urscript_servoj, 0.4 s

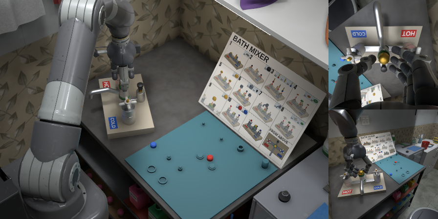R joints -37 49 2 81 -18 59 -33, 569 398 142, 0 0 -100, 55 83 0, 39, tips 0 -32 176, 30 30 178, 0 30 178, -30 30 178. Torso joints 879. Base. Camera -219 -719 1343, 47 53 -71, 75 -66 0
servoj([-0.6388, 0.8551, 0.0387, 1.4070, -0.3167, 1.0290, -0.5727])
rq_move(189)
set_thumb([0.000, -0.032, 0.176])
set_index([0.030, 0.030, 0.178])
set_middle([0.000, 0.030, 0.178])
set_ring([-0.030, 0.030, 0.178])
set_torso([0.879])
set_base([0.000, 0.000, 0.0000])

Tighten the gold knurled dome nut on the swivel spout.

servoj([-0.5727, 0.8620, 0.1368, 1.4020, -0.4072, 1.0376, -0.9406])
rq_move(188)
set_middle([0.000, 0.031, 0.178])
set_base([0.000, 0.000, -0.0002])
